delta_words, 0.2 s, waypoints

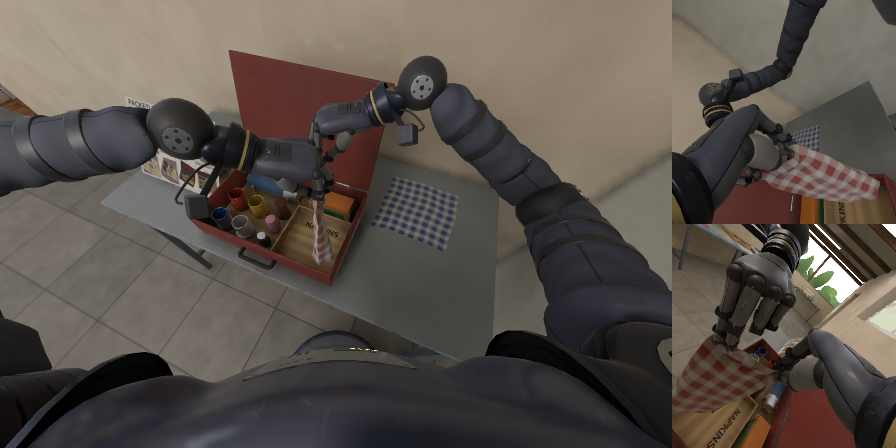R -32 329 367, -34 94 3, -94 -34 5, 0, tips 15 40 125, 24 49 125, 6 49 126, -10 43 56, -22 42 51. L -31 328 270, 34 92 18, -94 34 4, 0, tips 14 -36 125, 25 -48 125, 6 -49 125, -10 -43 56, -22 -42 51. Base. Head -3 58. Camera 727, 0 85 53, 100 0 0

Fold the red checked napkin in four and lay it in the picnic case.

R left 6 away 6 tipnear 1t505536480i494483492m498481488r500500500l500500500 L left 8 down 1 away 10 tipaway 0t506462481i494516492m499515490r500500500l500500500 E500499
